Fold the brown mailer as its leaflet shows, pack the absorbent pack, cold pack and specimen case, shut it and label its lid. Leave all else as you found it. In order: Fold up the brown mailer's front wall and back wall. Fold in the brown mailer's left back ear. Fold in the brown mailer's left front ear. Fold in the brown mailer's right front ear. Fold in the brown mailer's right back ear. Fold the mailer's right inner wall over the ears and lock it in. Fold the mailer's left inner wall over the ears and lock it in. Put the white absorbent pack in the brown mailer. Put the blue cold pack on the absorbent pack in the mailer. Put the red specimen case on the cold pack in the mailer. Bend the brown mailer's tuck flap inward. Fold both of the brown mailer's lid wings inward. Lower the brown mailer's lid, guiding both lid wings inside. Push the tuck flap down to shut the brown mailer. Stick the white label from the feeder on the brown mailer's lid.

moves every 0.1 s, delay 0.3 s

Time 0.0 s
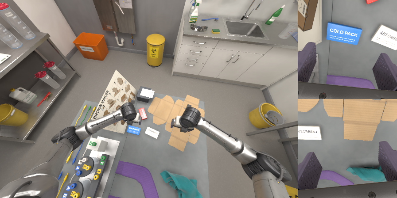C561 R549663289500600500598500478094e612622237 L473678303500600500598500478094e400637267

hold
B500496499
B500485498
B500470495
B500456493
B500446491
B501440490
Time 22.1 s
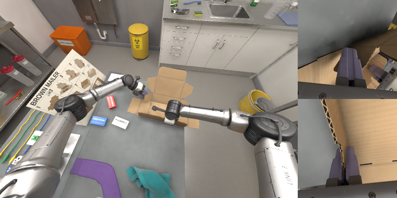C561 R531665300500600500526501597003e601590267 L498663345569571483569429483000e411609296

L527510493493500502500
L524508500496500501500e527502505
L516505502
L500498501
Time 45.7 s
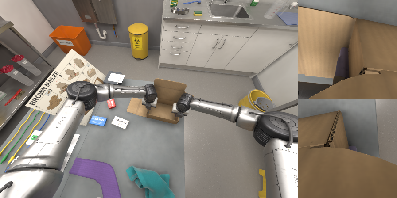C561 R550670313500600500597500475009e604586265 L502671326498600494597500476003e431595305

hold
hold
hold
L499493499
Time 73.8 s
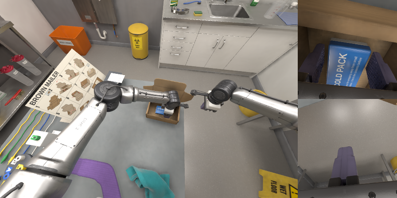C561 R581638310500600500525500597000e626566246 L533669316500600500476500403070e458593303

L499479500500500500504
L494467501500501500500
L484461502500504500500e480472510
L463465504500509500500
L443474505500514500500
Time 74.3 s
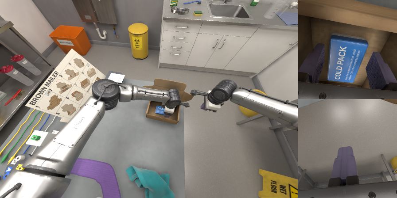C561 R581638310500600500525500597000e626566246 L532661316500600500475500403070e455589305

L433483506500516500500
L431489505500517500500
L431494505499517501500e435488493
L430498505499517501500e436488488
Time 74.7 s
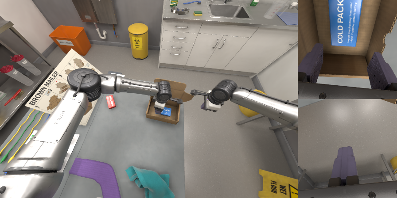C561 R581638310500600500525500597000e626566246 L512649318500600501459501409074e434579308

L430500506499517500500e440490484
L430501507500517500500
L431501511500517500500
L433501517500517501500
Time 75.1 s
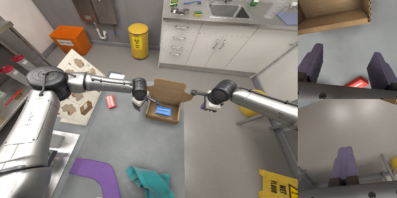C561 R581639310500600500525500597000e626566246 L482647321500600500438500422074e407575304

L435502522500517501500
L437506526500517500500e467498478
L441518526500517500500e475501482
L447527524500516500500
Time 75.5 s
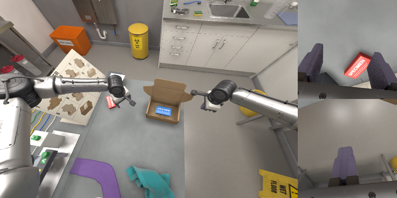C561 R581639310500600500525500597000e626566246 L454648328500600501420500440074e385573293

L464529516500511501500
L482522508500506501500
L495513503
hold
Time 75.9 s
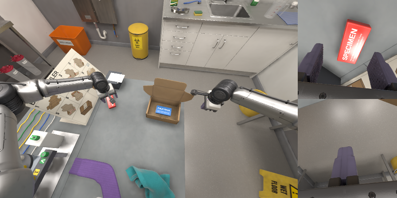C561 R581638310500600500525500597000e626566246 L432656337500600500409500458074e377575288

hold
hold
L501506500
L501513500
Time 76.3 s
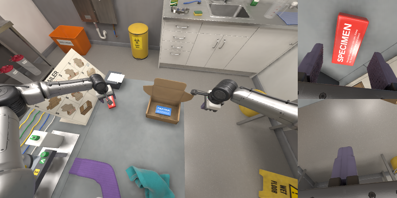C561 R581638310500600500525500597000e626566246 L431660338500600500408500460074e378576288

L500521500
L500525501
L500522501
L500516500
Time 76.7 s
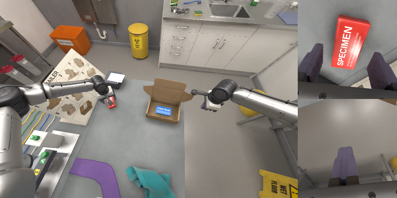C561 R581638310500600500525500597000e626566246 L431664338500600500408500460074e379579289

L500508500
L500503500
hold
L500500500500500500473
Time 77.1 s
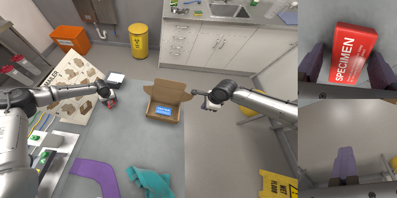C561 R581638310500600500525500597000e626566246 L431672338500600500408500460074e381583289

hold
hold
hold
hold
hold
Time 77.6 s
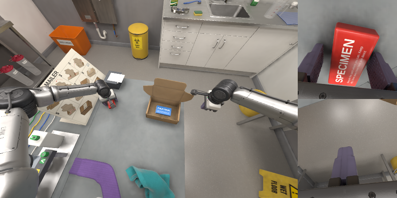C561 R581638310500600500525500597000e626566246 L431672338500600500408500460064e381583289

hold
L500500500500500499497
L500500500500500500497
L500500500500500500500
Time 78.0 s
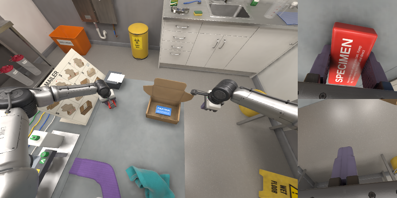C561 R581638310500600500525500597000e626566246 L431672338500600500408500460050e381583289

L500500500
hold
hold
hold
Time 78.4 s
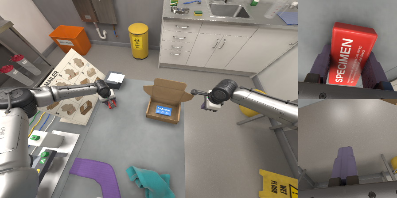C561 R581638310500600500525500597000e626566246 L431672338500600500408500460050e381583289

L500491500
L503481499500499500500e497489499
L516472497500495500500e501484503
L532468494500491500500
L547468490500487500500
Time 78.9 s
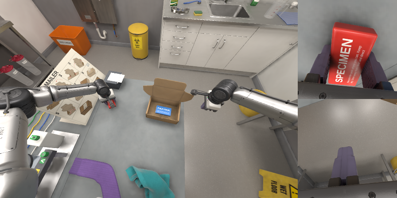C561 R581638310500600500525500597000e626566246 L431669338500600500409500460050e380581289

L555468487500484500500
L559472486500483500500e530490520
L560476486500482500500e535492521
L561484486500482500500e540496521
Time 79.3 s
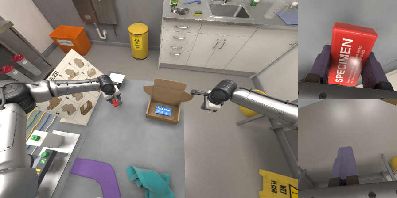C561 R581638310500600500525500597000e626566246 L449655334500600501417500444050e386576293

L564491485500482500500e546499521
L564497485500482499500
L564500486500483499500
L564502486499483500500
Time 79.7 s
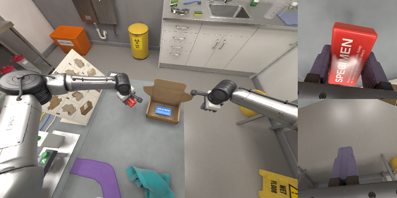C561 R581639310500600500525500597000e626566247 L475648328499600501434500424050e402574302

L565503485499483500500e557506510
L564502485500483500500
L562502486501483500500
L551502488500486500500
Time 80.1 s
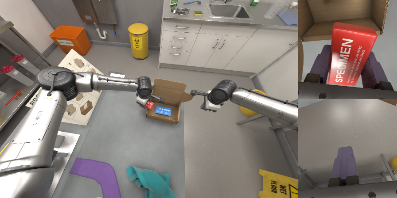C561 R581639310500600500525500597000e626566246 L502649321500600500456500410050e425577308

L537501491500490499500
L518500496
L505500499500498500500
hold
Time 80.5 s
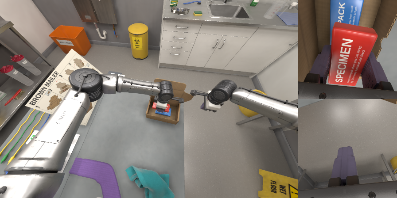C561 R581639310500600500525500597000e626566247 L524650316500600500475500403050e446581308

hold
L501506502
L501513504
L501521505
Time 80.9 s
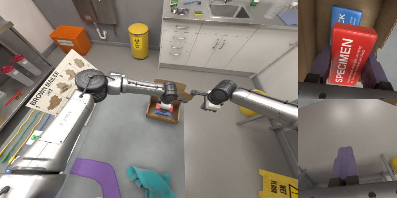C561 R581639310500600500525500597000e626566246 L525650316500600500477500403050e447581307

L501526506e506512497
L501527504
L500523502
L500516500
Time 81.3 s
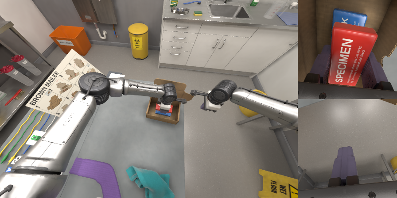C561 R581639310500600500525500597000e626566246 L526658318500600500476500403050e449586307

L500510500501500500512
hold
hold
hold
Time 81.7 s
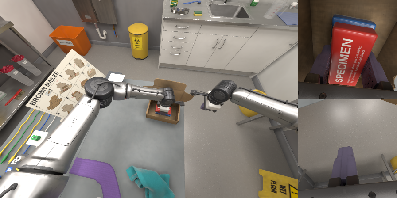C561 R581639310500600500525500597000e626566247 L526665318500600500476500403050e451590305

hold
hold
hold
hold
hold
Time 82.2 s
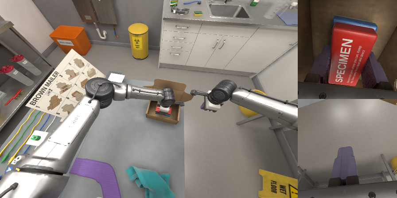C561 R581639310500600500525500597000e626566246 L526665318500600501476500403057e451590305

hold
R498492507 L495490500
R496482515 L490477501
R493471526 L484463504500500499500
R491464532e482483519 L479455505499500498478e472471507
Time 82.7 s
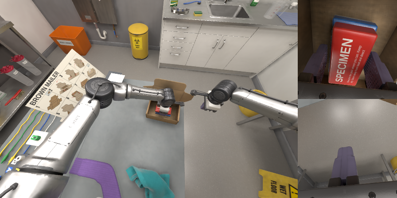C561 R581638311500600500525500597000e625566247 L525664318500600500476500403062e450589306

R485463534 L472456507498500494500
R479466533 L464462509497500490500
R468475529 L458469509496500486500
R458483525 L456473510496500484500
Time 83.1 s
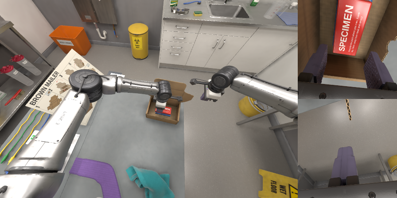C561 R577624323500600500525500597000e618560254 L517647320504600500476501403058e437579308

R452490521e463493527 L455474511496500483500
R451493518 L457475513495500482500
R451494518 L467478518495500482500e454501482
R451495517 L478481525495500482500
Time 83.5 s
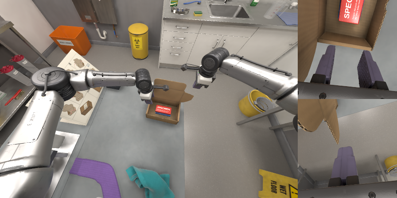C561 R561616334500600499525501597000e605557266 L499634325526596494477501403040e409576304

R451494518 L492485533496500481500
R453494517 L502491536496500482500
R461496514e461500514 L511502527497500487500
R472497510e470497509 L517512515498500492500
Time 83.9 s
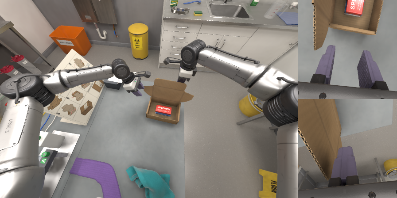C561 R540613341500600499525501597000e587557276 L488626335551585488477500403040e395579299

R486498505e484499505 L519519504499500496500
L517520498
R500500500 L513516497
L509512498
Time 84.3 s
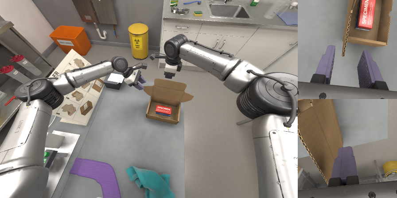C561 R527611346500600499525501597000e575557280 L494629343562577485476500403040e401586300

L505506499
hold
hold
R500501497 L500500500500500500460
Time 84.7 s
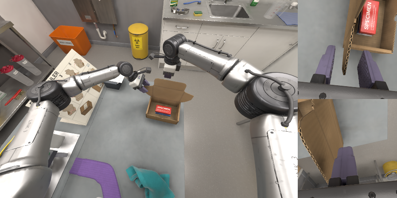C561 R527612346500600500525500597000e575557280 L498635342562577485476500403040e404589301

R499503494
R499503493 L501500499
R499503494
R499502496
R499501497
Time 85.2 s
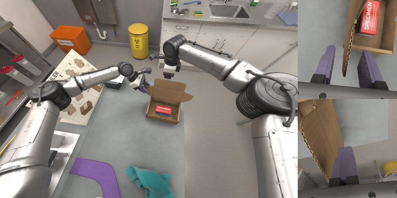C561 R527612344500600500525500597000e576557280 L498635342562577485476500403039e404589301

R498500493
R497500487
R495502479
R494505473
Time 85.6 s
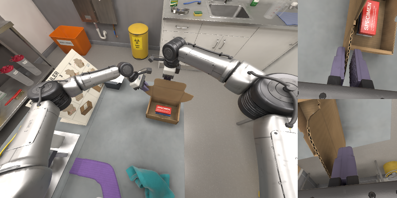C561 R526613343500600500525500597000e578557279 L499635341562577485476500403003e404589301

R493511471e514499495
R493518473e509501497
R495527477
R497532483
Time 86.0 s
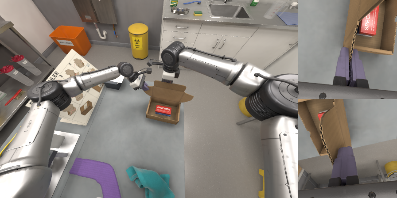C561 R524614334500600501525499597000e583556277 L499635341562577485476501403002e404589301

R500532492
R501529499
R502526502
R501520501
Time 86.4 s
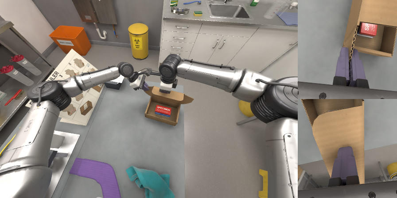C561 R522623326500600501525499597000e585559277 L499634341562577485475501403002e404589301

R500505496 L499500500
R499491490
R507478483e514481493
R518470479500500500536
